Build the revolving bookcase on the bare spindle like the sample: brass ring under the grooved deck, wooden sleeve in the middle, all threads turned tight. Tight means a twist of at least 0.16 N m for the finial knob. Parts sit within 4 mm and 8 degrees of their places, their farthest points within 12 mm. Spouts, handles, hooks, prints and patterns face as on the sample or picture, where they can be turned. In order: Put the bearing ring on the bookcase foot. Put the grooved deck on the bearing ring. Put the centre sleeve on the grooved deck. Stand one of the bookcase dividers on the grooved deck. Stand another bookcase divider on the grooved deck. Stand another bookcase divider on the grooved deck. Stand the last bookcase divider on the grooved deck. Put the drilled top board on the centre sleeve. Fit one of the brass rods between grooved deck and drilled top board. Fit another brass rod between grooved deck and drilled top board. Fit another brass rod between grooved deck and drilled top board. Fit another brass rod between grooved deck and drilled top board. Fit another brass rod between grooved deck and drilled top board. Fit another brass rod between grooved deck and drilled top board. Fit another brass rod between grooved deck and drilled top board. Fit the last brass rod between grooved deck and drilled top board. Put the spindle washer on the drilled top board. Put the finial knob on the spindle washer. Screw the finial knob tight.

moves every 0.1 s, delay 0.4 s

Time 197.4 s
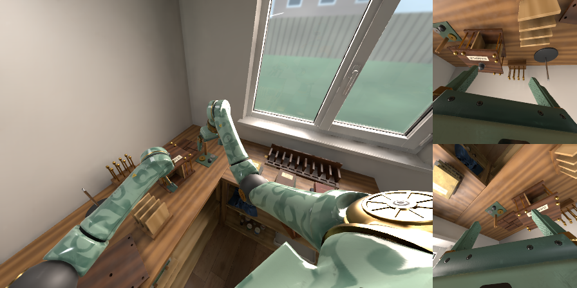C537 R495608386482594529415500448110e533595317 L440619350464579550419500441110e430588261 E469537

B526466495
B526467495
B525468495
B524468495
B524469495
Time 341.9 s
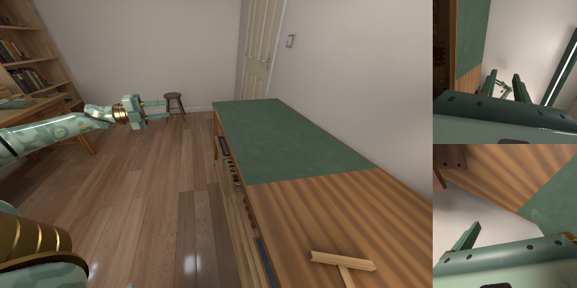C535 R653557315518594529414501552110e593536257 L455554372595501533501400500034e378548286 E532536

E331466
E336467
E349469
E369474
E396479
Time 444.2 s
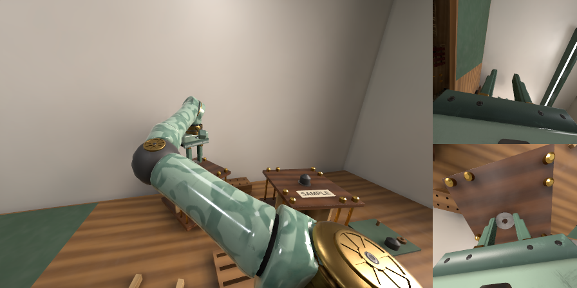C517 R479566385498600501427499432036e474532316 L360561173465501594500400501034e448556099 E440518

hold
R499502499500500499500
R498505498
R498509498499500499500
R500510498499500499500
R501511499
R500511500
R501510500
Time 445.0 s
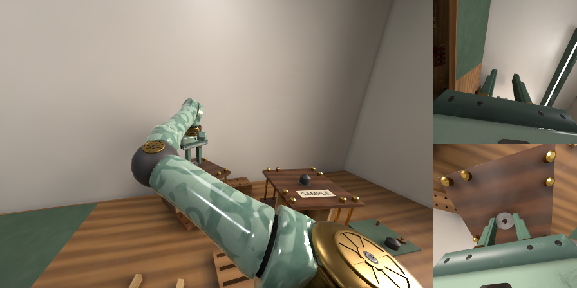C517 R478568385499600501427500432036e473533316 L360561173465501594500400501034e448556099 E440518

R501507500500500500518
hold
R501503500
hold
hold
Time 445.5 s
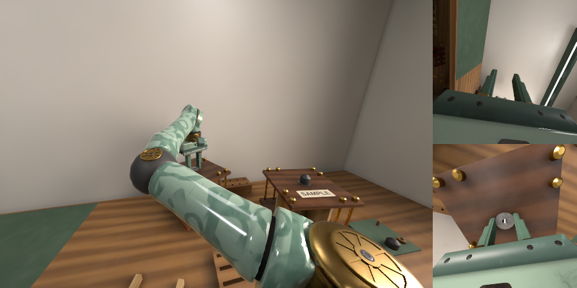C517 R478573385500600500427500432036e472537315 L360561173465501594500400501034e448556099 E440518

hold
R500493500
R500486500
R501475499
R503469499500501500492
R512470496
R525476493
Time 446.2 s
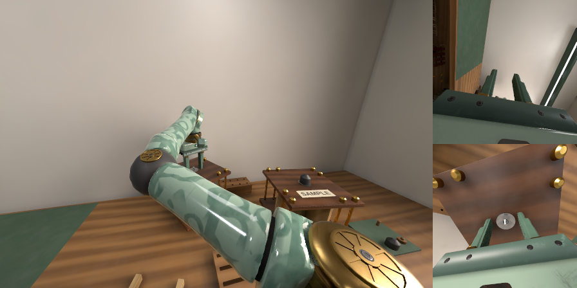C517 R478573384500600500427500432054e472537315 L360561173465501594500400501034e448556099 E440518

R538483489500502500500
R548488486500503500500
R553492484500504500500e502503505
R555495484500504500500
R555497484500504499500
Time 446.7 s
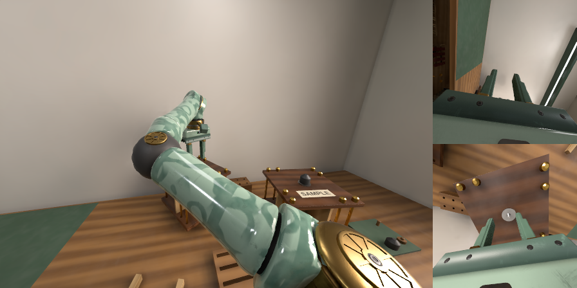C517 R482561383500600500426500432046e475528315 L360561173465501594500400500034e448556099 E440518

R555497484499504499500
R555497484499505499500
R556498484500505499500e516498519
R556499484500505499500e519498521
R556498484500504499500e522501524
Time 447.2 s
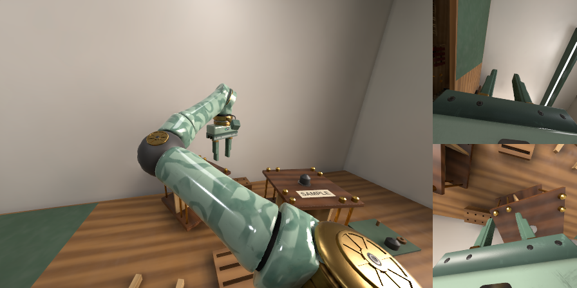C517 R507556376499600501422500437046e476529318 L360562173465501594500400501034e448556099 E440518

R555499485500504499500
R555499485500505499500e529499525
R556499484500505500500e532497524
R556499483500504500500
R555500484499504499500
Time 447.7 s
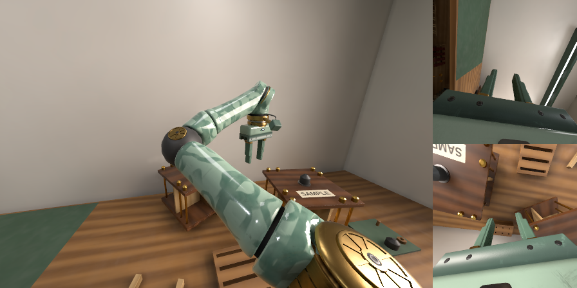C517 R538555368500600501417500444046e485528329 L360561173465501594500400501034e448556099 E440518

R555500485499505499500
R556501485500505499500
R555501484500505499500
R555502484500504499500
R555503484500504499500
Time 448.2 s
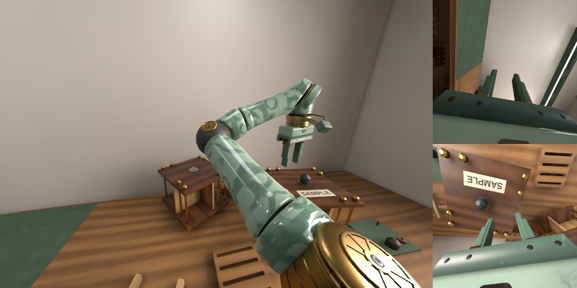C517 R567555360499600500413499451046e503527342 L360561173465501594500400501034e448556099 E440518

R555505485500505499500
R555506485500505499500
R555507485500504499500
R555509485500504499500
R554511485500505499500
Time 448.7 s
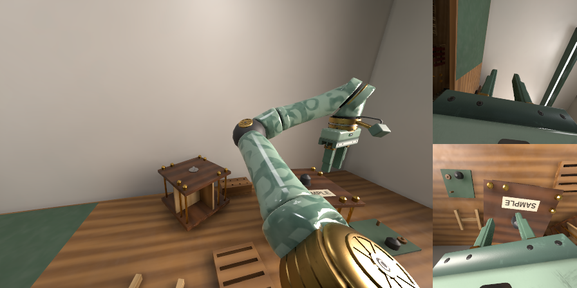C517 R595556352499600500409499458046e529527349 L360561173465500594500400500034e448556099 E440518

R553514485500505499500
R550519486500504499500e548519489
R546525488501504499500e546525488
R538530490501504499500
R531535493500504499500
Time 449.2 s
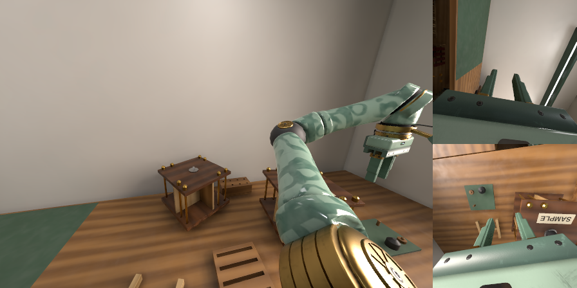C517 R621559345499600500406499465046e556529349 L360561173465500594500400500034e448556099 E440518

R522541495500504499500
R515546496500504499500
R509549497500503499500
R505550498500502499500
R502544499500502500500
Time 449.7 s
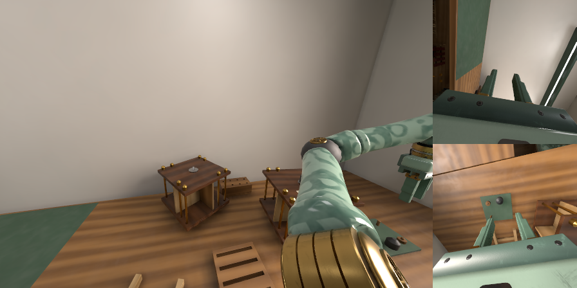C517 R643572339499600500404499472046e576541343 L360561173465500594500400500034e448556099 E440518

R501535500
R500524500
R500514500
R500506500
hold
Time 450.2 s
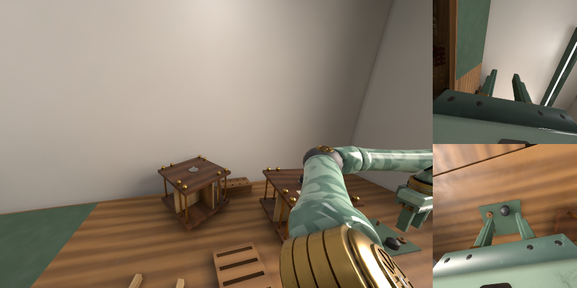C517 R649599337500600500402500478046e578546343 L360561173465501594500400501034e448556099 E440518

hold
hold
hold
R500503502
R500507504501500500500
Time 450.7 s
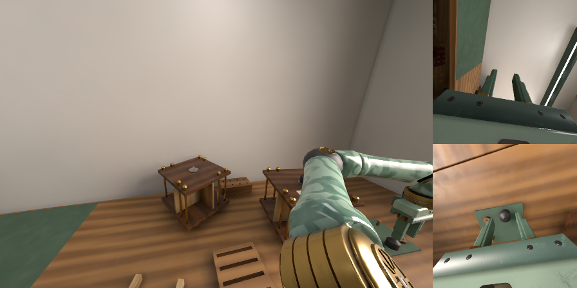C517 R649606338500600500402500479046e578546343 L360561173465501594500400501034e448556099 E440518

R500510506502499500500
R501512507502499501500
R501515506
R500518503
R500518501
R500517500
R501514500
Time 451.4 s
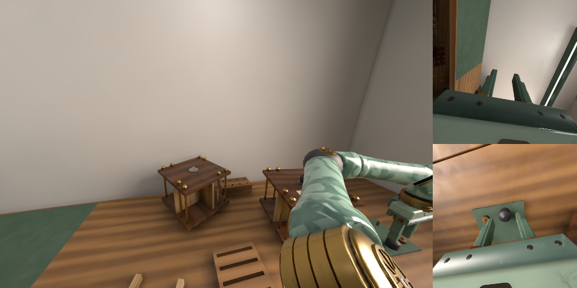C517 R649610340499600502402500478046e578547343 L360561173465501594500400501034e448556099 E440518

R501510499
hold
R500501500
hold
R500500501500500500460
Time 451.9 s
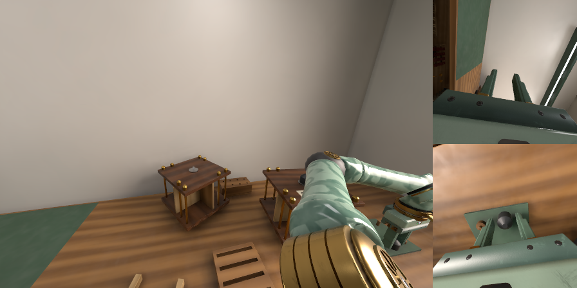C517 R649619341499600503402499478046e579549342 L360561173465501594500400501034e448556099 E440518

R500500500500500500460
R500500500500500500465
hold
hold
hold
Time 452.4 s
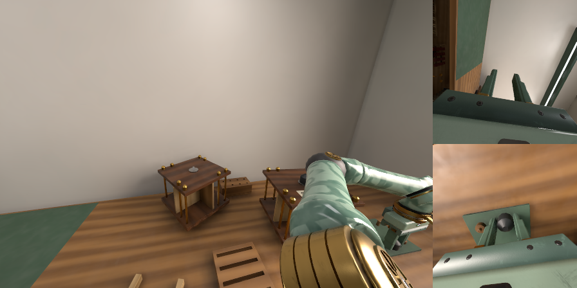C517 R649620341499600503402499478035e580550342 L360561173465501594500400501034e448556099 E440518

R500493500
R500485500
R500476500
R500470500
R500460500500499500500
R500451500500497500500
R499445501500496500500
R498443501500495500500
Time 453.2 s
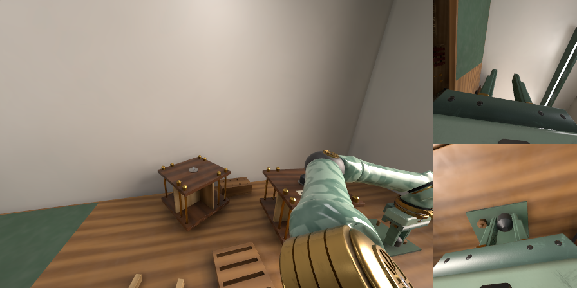C517 R649615341499600503402499478030e579548342 L360561173465501594500400501034e448556099 E440518

R494444502500493500500
R489447503500492500500
R481452505501491501500
R474458507501492501500
R466463509500492500500
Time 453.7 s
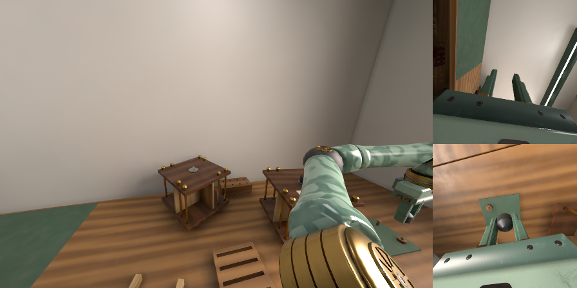C517 R649593341499600502404500474030e578545343 L360561173465501594500400501034e448556099 E440518

R457468511500492500500
R450475513500491500500e452477514
R447482514500491501500e447478511
R445487514499491501500e445482508
R444489515499491501500e444486504
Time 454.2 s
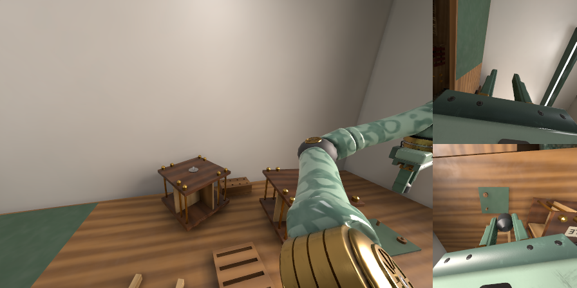C517 R638566344499600503409501459030e571538345 L360561173465501594500400501034e448556099 E440518

R444490515499491501500
R444492515500491501500
R444495514500491501500e445492493
R443496514500491501500e445493489
R443497515500491501500e447496486
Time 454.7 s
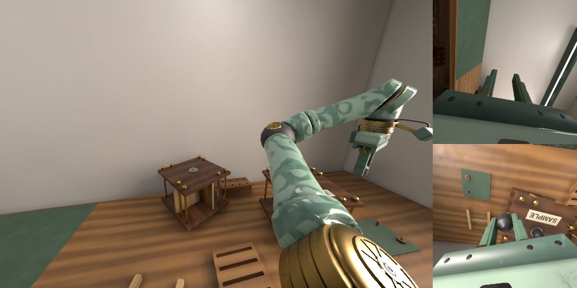C517 R610556351500600502417501445030e544529350 L360561174465501594500400501034e448556099 E440518

R443498515500491501500e449497483
R443499515499491501500
R444499515499491500500
R444499515500491500500
R443500515500491501500
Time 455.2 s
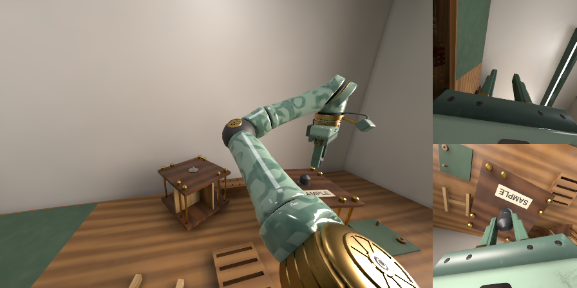C517 R581553358499600502427501432030e516527347 L360562174465501594500400501034e448556099 E440518

R443501515500491501500
R443501515500491501500
R443501515500491501500
R443500516500491501500
R444501516500491500500
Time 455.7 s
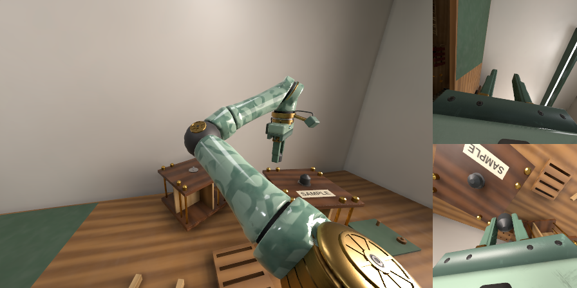C517 R551553365500600501439501421030e493526334 L360561174465501594500400501034e448556099 E440518

R444502516500491500500
R443502516500491501500
R443502515500491501500
R443504515501491501500
R444505515501492501500
